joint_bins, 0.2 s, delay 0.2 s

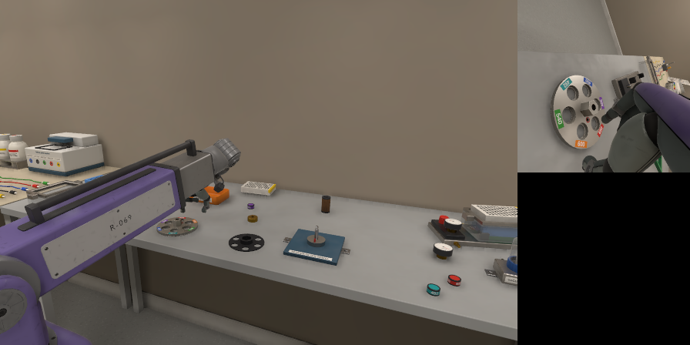R joints 8 98 98 43 -100 -123, 627 48 57, 34 16 -93, -42 91 0, 28, tips 15 15 122, 15 80 123, 6 36 86, -9 32 78, -18 32 70. Torso joints 516. Base. Camera -132 -501 431, 88 38 -27, 40 -92 0

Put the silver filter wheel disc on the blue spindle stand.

123 129 115 128 131 134 85 128 128 128 128 128 128 128 128 128 128 128 128 128 128 128 128 128 128 128
